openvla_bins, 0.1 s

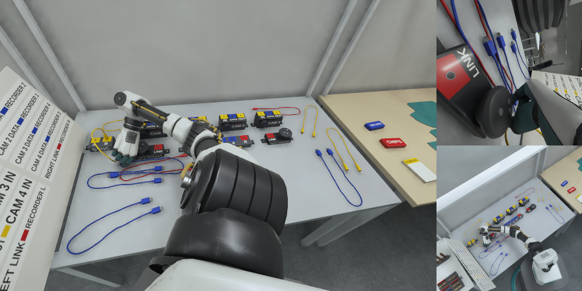R -363 62 734, -58 64 50, 26 73 -63, 3, tips 15 35 124, 16 61 126, 6 44 67, -10 40 59, -21 39 54. Base. Head -78 48. Camera 1408, 6 -66 -75

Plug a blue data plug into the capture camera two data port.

128 127 127 128 128 128 0 128 128 128 128 128 128 128 128 127 128 128 128 128 128 127 128 128 128 128 128
